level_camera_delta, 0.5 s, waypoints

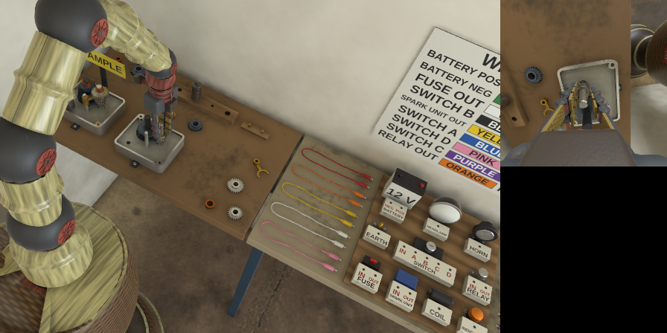R -96 1086 867, 0 100 0, -55 0 -84, 25. Base. Camera 1169, 13 81 57, 99 -16 0

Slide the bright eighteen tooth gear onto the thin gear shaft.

R500500500500500500515 B500500500
